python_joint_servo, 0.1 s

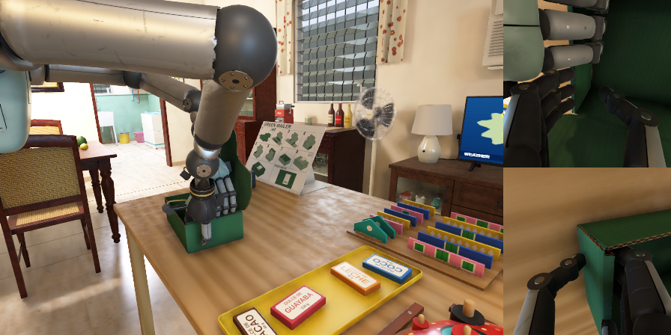R joints 84 37 -117 111 -45 -12 76, 440 -85 38, 5 30 -95, 13 94 30, 5, tips 0 -10 144, 23 13 146, 0 13 146, -23 13 147. L joints 88 12 -110 87 -51 4 67, 517 -66 93, -1 -32 -95, 15 93 -32, 31, tips 0 25 145, 23 -24 147, 0 -24 147, -23 -23 146. Torso joints 777. Base. Camera 151 -751 411, 55 80 -25, 82 -58 -4
right.servo_j([1.465, 0.638, -2.045, 1.936, -0.778, -0.207, 1.319])
right.gripper.move(0.005)
right.move_thumb(0.000, -0.010, 0.144)
right.move_index(0.023, 0.013, 0.146)
right.move_middle(0.000, 0.013, 0.146)
right.move_ring(-0.023, 0.013, 0.147)
left.servo_j([1.533, 0.214, -1.920, 1.521, -0.893, 0.073, 1.165])
left.gripper.move(0.031)
left.move_thumb(0.000, 0.025, 0.145)
left.move_index(0.023, -0.024, 0.147)
left.move_middle(0.000, -0.024, 0.147)
left.move_ring(-0.023, -0.023, 0.146)
torso.move(0.777)
base.move(0.000, 0.000, 0.000)

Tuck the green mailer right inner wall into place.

right.servo_j([1.462, 0.638, -2.045, 1.933, -0.775, -0.206, 1.316])
right.gripper.move(0.000)
right.move_thumb(0.000, 0.003, 0.138)
right.move_index(0.023, 0.007, 0.144)
right.move_middle(0.000, 0.006, 0.144)
right.move_ring(-0.023, 0.006, 0.144)
left.servo_j([1.515, 0.225, -1.925, 1.514, -0.873, 0.072, 1.145])
left.gripper.move(0.030)
left.move_index(0.023, -0.023, 0.147)
left.move_middle(0.000, -0.022, 0.147)
